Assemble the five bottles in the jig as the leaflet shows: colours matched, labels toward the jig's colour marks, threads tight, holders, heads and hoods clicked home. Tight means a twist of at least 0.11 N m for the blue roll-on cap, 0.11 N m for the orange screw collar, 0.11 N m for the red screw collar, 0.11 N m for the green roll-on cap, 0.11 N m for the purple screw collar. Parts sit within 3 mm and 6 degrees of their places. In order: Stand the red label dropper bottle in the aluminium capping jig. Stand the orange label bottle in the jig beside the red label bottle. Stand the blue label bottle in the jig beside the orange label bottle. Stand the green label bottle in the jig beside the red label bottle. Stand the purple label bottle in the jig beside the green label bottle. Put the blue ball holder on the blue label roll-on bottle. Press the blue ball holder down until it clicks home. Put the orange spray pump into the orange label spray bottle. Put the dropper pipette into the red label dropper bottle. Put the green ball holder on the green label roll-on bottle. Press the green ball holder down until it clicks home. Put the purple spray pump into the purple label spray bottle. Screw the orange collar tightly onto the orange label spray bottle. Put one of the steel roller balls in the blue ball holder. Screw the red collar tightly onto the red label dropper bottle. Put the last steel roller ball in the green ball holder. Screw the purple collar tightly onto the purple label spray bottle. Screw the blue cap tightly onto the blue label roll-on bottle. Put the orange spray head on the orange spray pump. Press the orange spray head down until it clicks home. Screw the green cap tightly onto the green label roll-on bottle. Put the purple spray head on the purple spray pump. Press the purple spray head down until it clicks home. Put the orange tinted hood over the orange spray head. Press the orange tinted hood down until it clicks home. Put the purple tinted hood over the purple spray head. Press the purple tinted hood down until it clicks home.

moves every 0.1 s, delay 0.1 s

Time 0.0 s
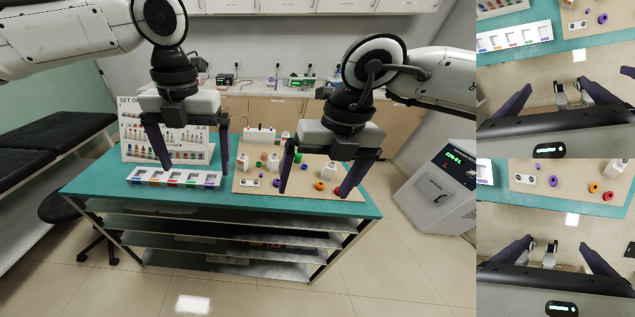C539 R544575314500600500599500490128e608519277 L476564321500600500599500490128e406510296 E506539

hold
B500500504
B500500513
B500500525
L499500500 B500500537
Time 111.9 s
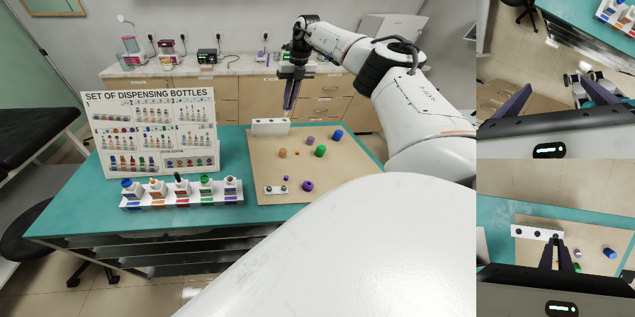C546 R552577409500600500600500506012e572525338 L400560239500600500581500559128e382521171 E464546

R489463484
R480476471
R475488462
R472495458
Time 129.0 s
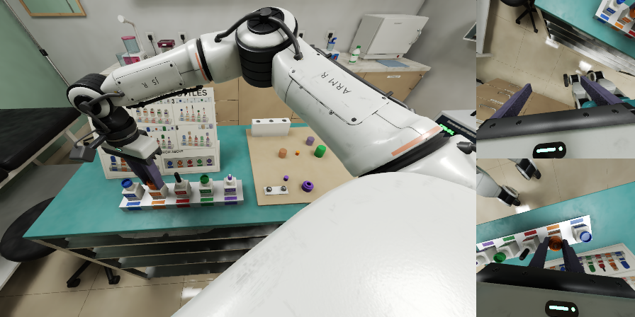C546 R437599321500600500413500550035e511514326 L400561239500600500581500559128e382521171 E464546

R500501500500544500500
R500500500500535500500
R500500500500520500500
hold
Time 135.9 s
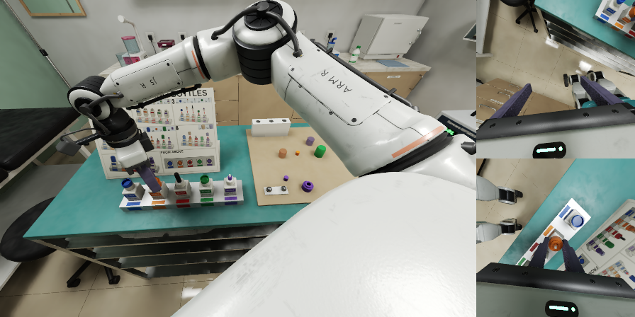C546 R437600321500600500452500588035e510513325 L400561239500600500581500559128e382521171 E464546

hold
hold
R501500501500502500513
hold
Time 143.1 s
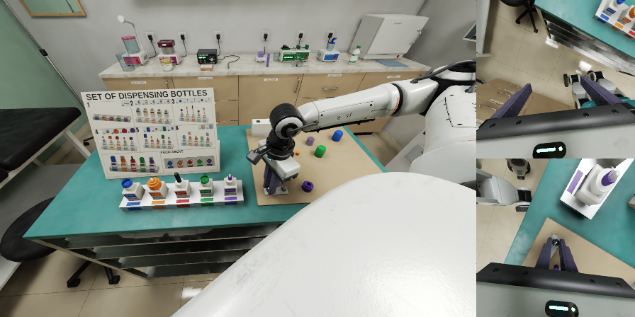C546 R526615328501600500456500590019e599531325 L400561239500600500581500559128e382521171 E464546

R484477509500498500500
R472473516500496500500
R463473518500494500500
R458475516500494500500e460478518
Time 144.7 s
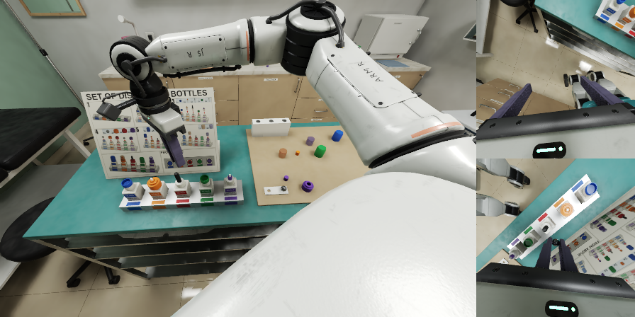C546 R450587331501600499427501568019e524514333 L400561239500600500581500559128e382521171 E464546

R451497484501493501500
R452500483500493501500
R453502482500494501500
R457504483501494501500
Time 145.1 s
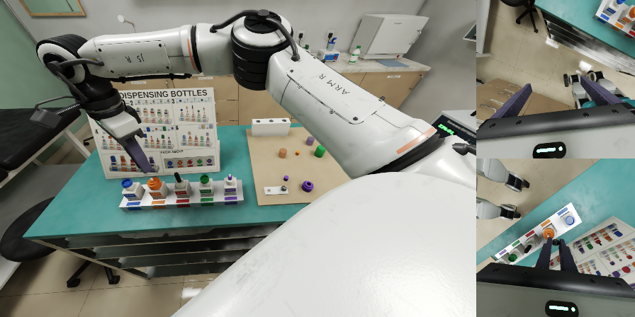C546 R427587322501600499419501559019e503518321 L400561239500600500581500559128e382521171 E464546

R468504487501495501500
R480503492
R491501498500499501500
R497500500
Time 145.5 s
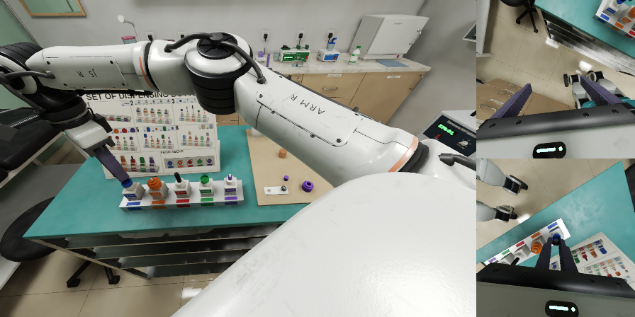C546 R419588319500600500417500556019e494521312 L400561239500600500581500559128e382521171 E464546

hold
hold
hold
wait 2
R501506501
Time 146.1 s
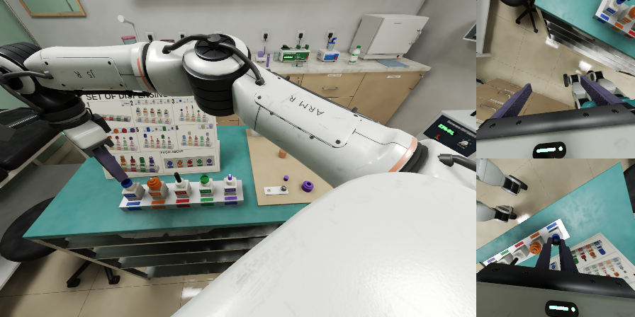C546 R419588319500600500417500556019e494521312 L400561239500600500581500559128e382521171 E464546

R501513502501500500500
R500515501
R500513501
R500508500
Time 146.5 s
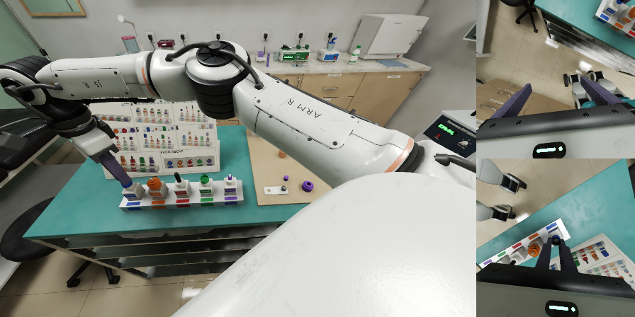C546 R419594320500600501417500556019e494523313 L400561239500600500581500559128e382521171 E464546

hold
hold
hold
R500500500500500500513
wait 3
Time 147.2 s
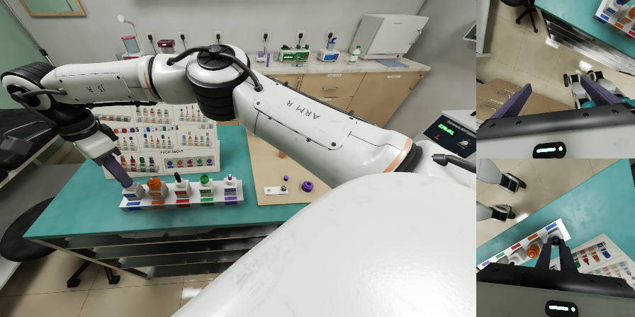C546 R419594320500600501417500556027e494524314 L400561239500600500581500559128e382521171 E464546

hold
hold
hold
hold
R504492500500499500500
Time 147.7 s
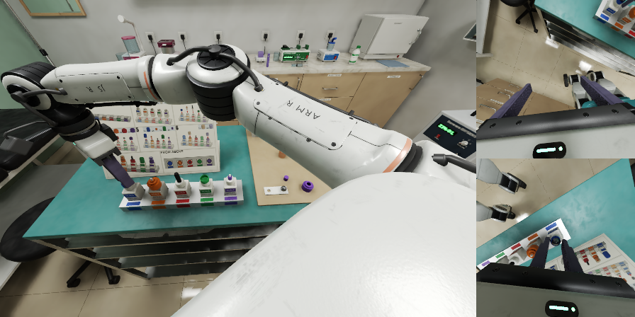C546 R419594320500600501417500556032e494524314 L400561239500600500581500559128e382521171 E464546

R510484501500497500518
R523480503500492500500
R537479505500487500500
R546482507499484500500e545479529
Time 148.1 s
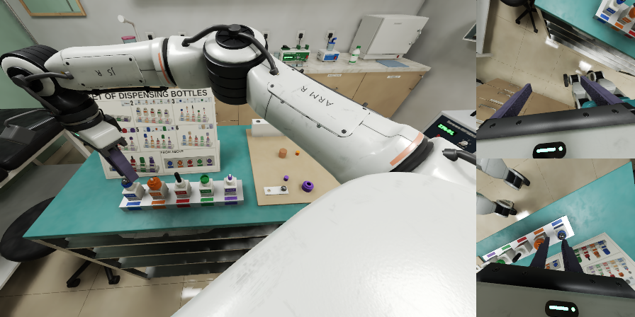C546 R429586321500600501411499546038e504517322 L400561239500600500581500559128e382521171 E464546

R551486507499482499500e549484527
R553492506499482499500e549492525
R553497506499482499500e550495521
R553499506500481499500
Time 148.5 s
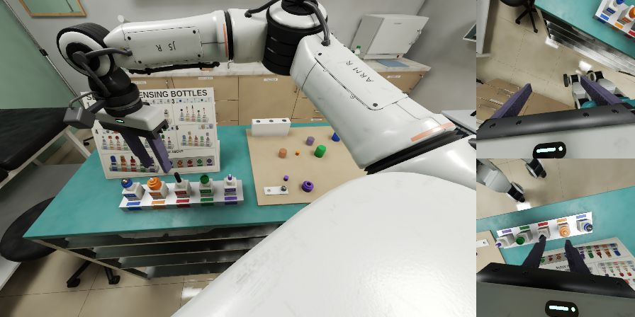C546 R454582324499600501401499517050e526512333 L400561239500600500581500559128e382521171 E464546

R554501506500481499500
R554502506499481499500
R553504506499481499500
R553506505500482499500
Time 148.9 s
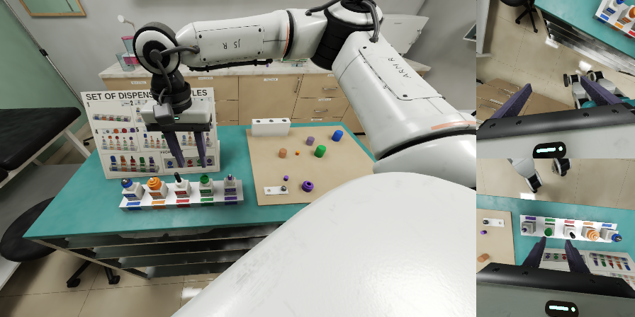C546 R478583327499600501401499488050e550513338 L400561239500600500581500559128e382521171 E464546

R553507505500482499500
R553507505500481499500
R553508505500481499500
R553508504499482499500
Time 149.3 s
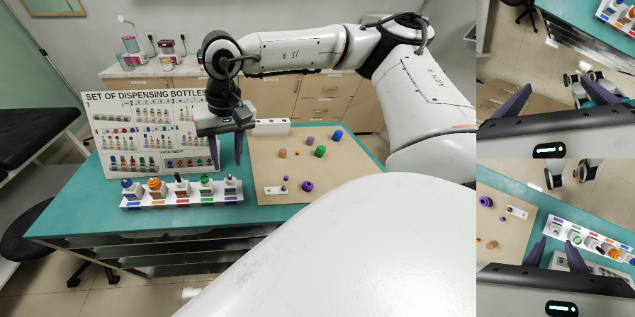C546 R498586329499600501407499464050e574519336 L400561239500600500581500559128e382521171 E464546

R553507504499482499500
R553507503500482499500
R552508503500482499500
R552508503500482499500
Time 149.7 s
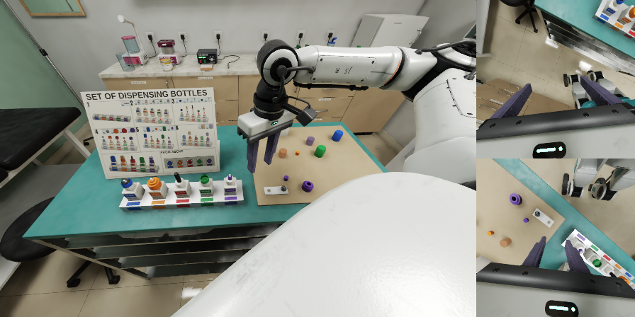C546 R524590331499600500423499437050e597528327 L400561239500600500581500559128e382521171 E464546

R552508503500481499500
R552507503500481499500
R552507502500482499500
R553508502500482499500e530525454
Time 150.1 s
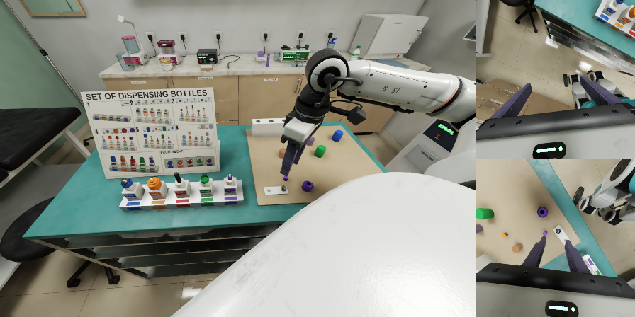C546 R548593332499600500443499418050e616538308 L400561239500600500581500559128e382521171 E464546

R553509501500481499500
R551509501500481499500
R552509500500481499500e518507451
R552509500500481499500e516493451
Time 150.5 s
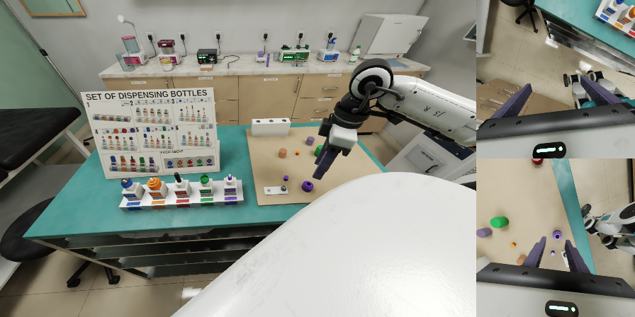C546 R571597332499600500469499405050e626547286 L400561239500600500581500559128e382521171 E464546

R552509500500482499500e512488455
R552508499500482499500e507496460
R552508499501481499500e503504463
R551509498501481499500
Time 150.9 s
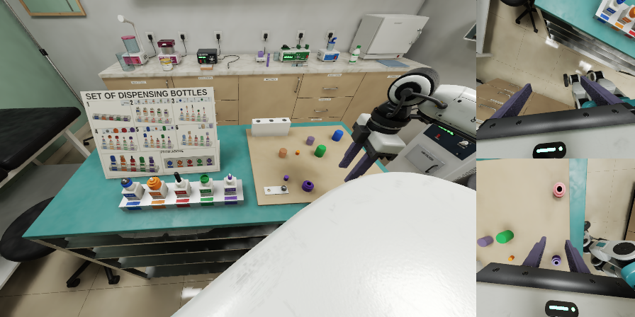C546 R591600332499600500493500400050e629545268 L400561239500600500581500559128e382521171 E464546

R551510496500481499500
R549509495500481499500
R546508495500483499500e498503482
R535506495500487499500
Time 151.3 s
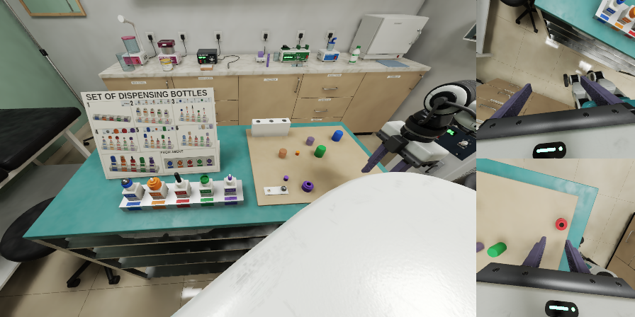C546 R613605330500600500520500402050e629545257 L400561239500600500581500559128e382521171 E464546

R522504497500491500500
R510502499
hold
R500500500500500499500
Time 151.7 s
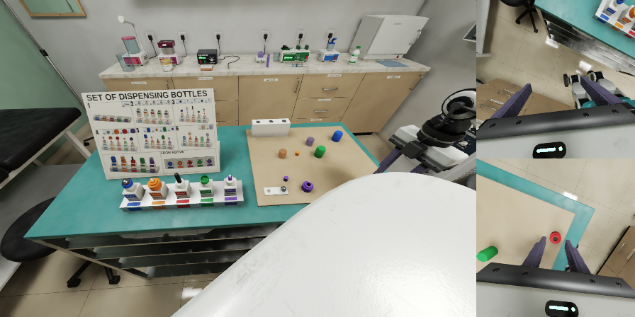C546 R619606329499600500528500404050e629546255 L400561239500600500581500559128e382521171 E464546

hold
hold
hold
hold
R500506500
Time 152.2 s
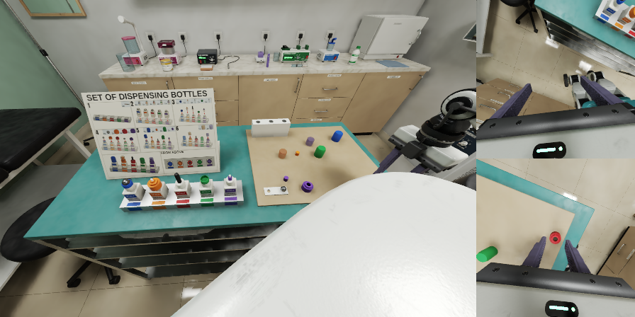C546 R619606329500600500528500404050e629546255 L400561239500600500581500559128e382521171 E464546

R499513501
R499520500
R500523500e499508500
R500520500e499508500
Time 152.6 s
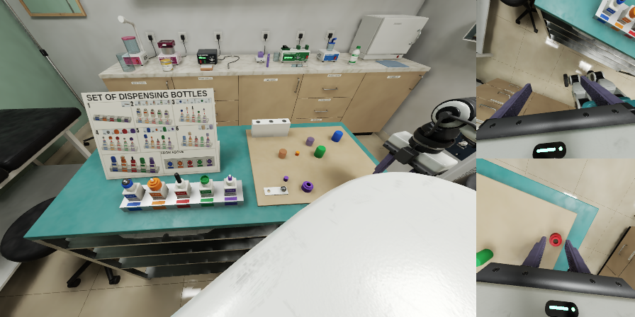C546 R618614329500600500528500404050e629547255 L400561239500600500581500559128e382521171 E464546

R500513500
R500506500
hold
hold
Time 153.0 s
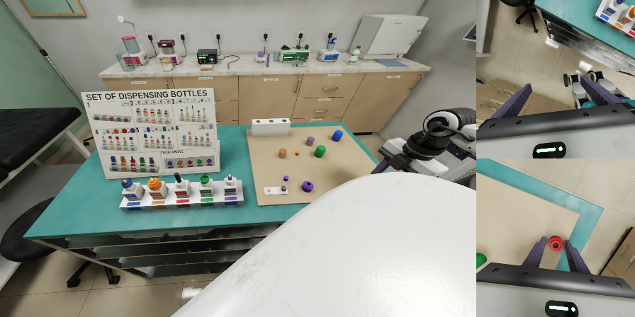C546 R618617329500600500528500404050e628548254 L400561239500600500581500559128e382521171 E464546

R500500500500500500480
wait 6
R500500500500500500495
hold
hold
R498492500500499500500
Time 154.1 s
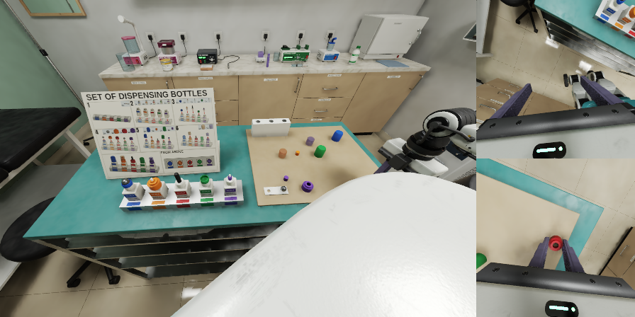C546 R618617329500600500528500404035e628548254 L400561239500600500581500559128e382521171 E464546

R493485500500497500500
R479483499500492500500
R466484499500486500500e501499507
R458486499500483500500e501501512
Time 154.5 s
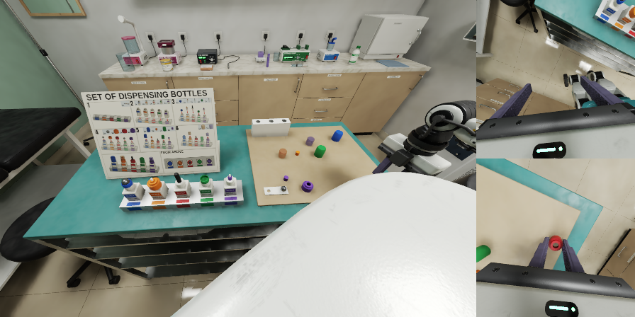C546 R610610329501600500539500408035e629546256 L400561239500600500581500559128e382521171 E464546

R455488499500482501500
R455490498500482501500
R455490498499482501500
R455490498499482500500e500500529
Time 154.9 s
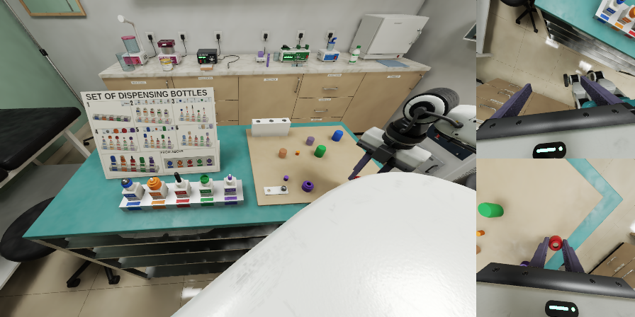C546 R592606328500600500560500420035e629544264 L400561239500600500581500559128e382521171 E464546

R456490498500482500500
R456490499500483501500
R455490498500482501500
R455490498500482501500
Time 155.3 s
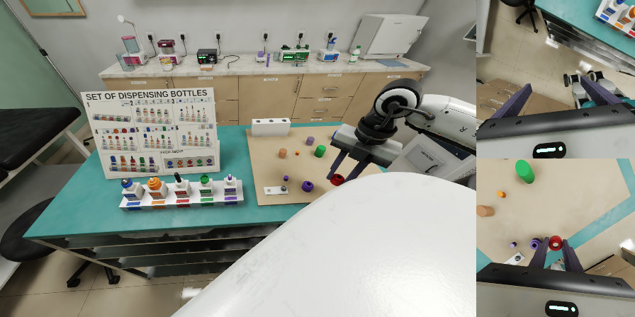C546 R570601327501600500582500443035e628542280 L400561239500600500581500559128e382521171 E464546

R455489499499482501500
R455489499499482501500
R455490498500482501500
R455490498500482501500
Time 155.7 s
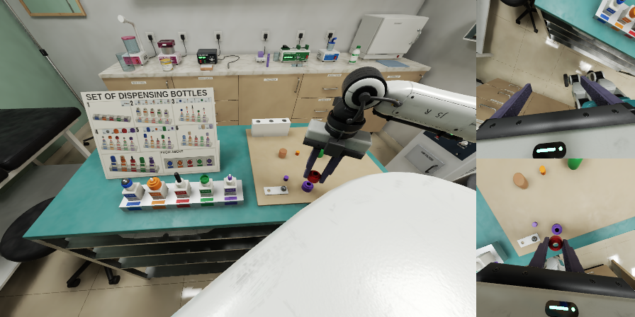C546 R550596326500600500595500467035e620538301 L400561239500600500581500559128e382521171 E464546

R455490499500482501500
R456490499500483500500
R456490498500483500500
R455490498500482501500e461486535
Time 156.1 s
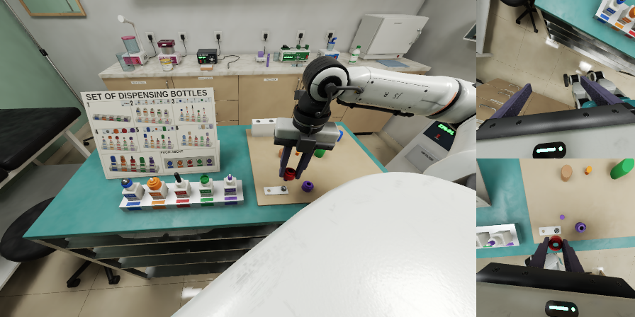C546 R533592325501600500600499491035e604534321 L400561239500600500581500559128e382521171 E464546

R455490498500482501500
R455489499500482501500
R455490498500482501500
R455491499500482501500
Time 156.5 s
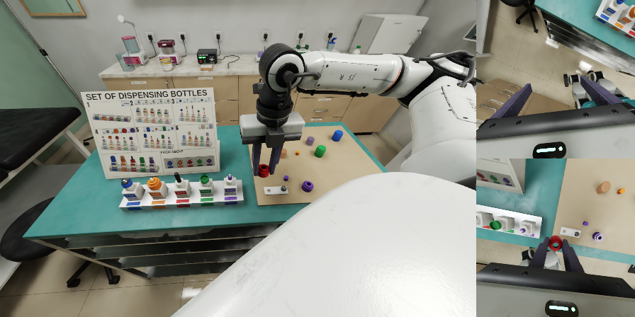C546 R513587324501600500598500519035e584528334 L400561239500600500581500559128e382521171 E464546

R456493499500482501500
R456495498500482501500e455489511
R455496498500482501500e454490508
R455496499501482501500
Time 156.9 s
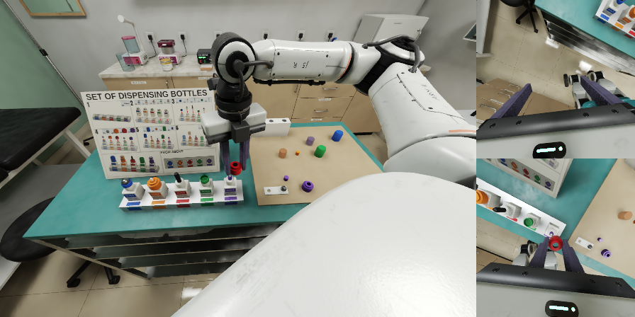C546 R491584323501600500588500548035e563524340 L400561239500600500581500559128e382521171 E464546

R456497499501482501500
R456497498500482501500
R455497498500483501500
R456497499501483501500
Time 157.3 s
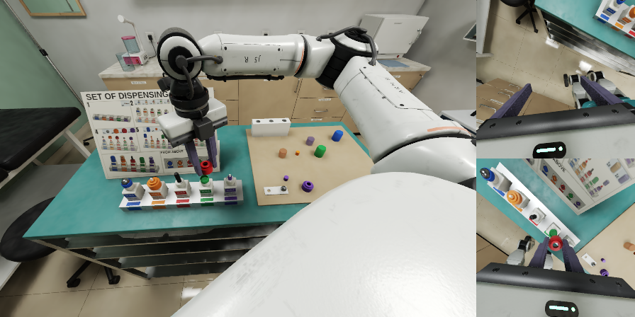C546 R471583322500600499571500570035e543523340 L400561239500600500581500559128e382521171 E464546

R460498499501484500500
R470499499500488500500
R481500500500492501500
R492500500
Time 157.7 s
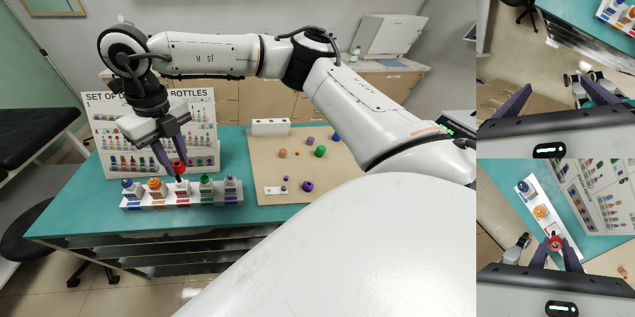C546 R458582322501600500557500582035e530523337 L400561239500600500581500559128e382521171 E464546

R498500500
hold
hold
hold
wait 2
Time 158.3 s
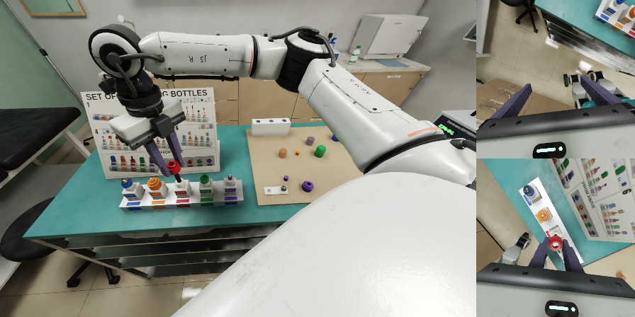C546 R456582322500600500556500583035e530523337 L400561239500600500581500559128e382521171 E464546

R500506500
R500514501
R500524501
R500529500
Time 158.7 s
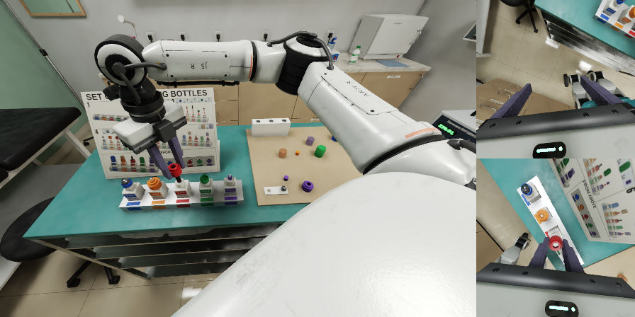C546 R456588322500600500556500583035e530526337 L400561239500600500581500559128e382521171 E464546

R500525500
R500518499
R500513499
R500510500
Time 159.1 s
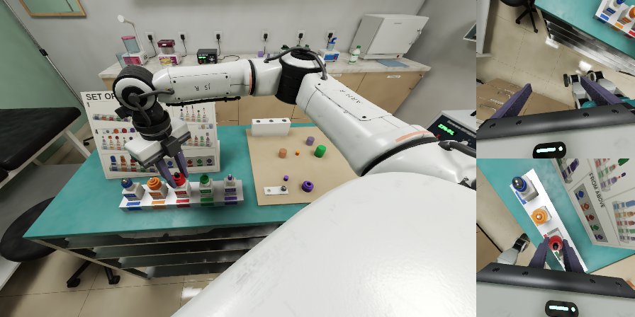C546 R456598322500600500556500583035e530530338 L400561239500600500581500559128e382521171 E464546

R500505501
R500502500
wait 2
R500502500500514500500e501497500
R500502500500529500500
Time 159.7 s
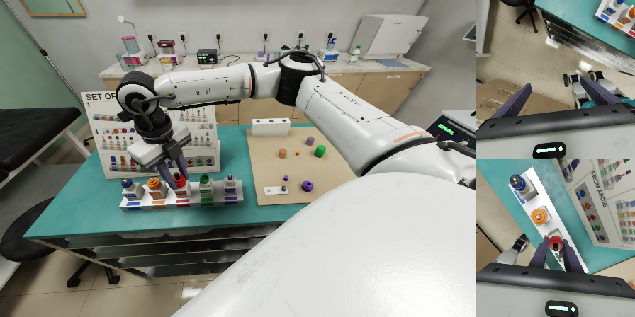C546 R456598322500600500563500578035e530530338 L400561239500600500581500559128e382521171 E464546

R500502500500540500500
R500502501500548500500
R500502501500551500500
R500502500500551500500
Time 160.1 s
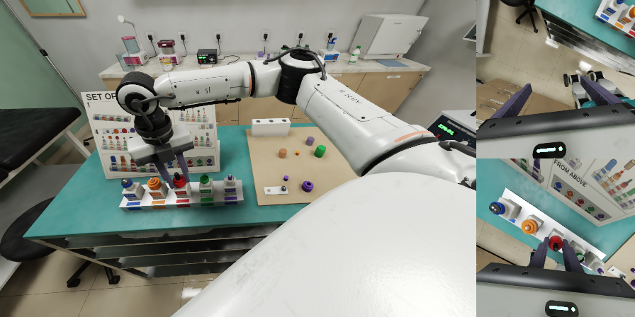C546 R456598322500600500598500521035e530530338 L400561239500600500581500559128e382521171 E464546

R500502500500551500500e501496500
R500502500500552500500
R501502500500552500500
R501502500500551500500
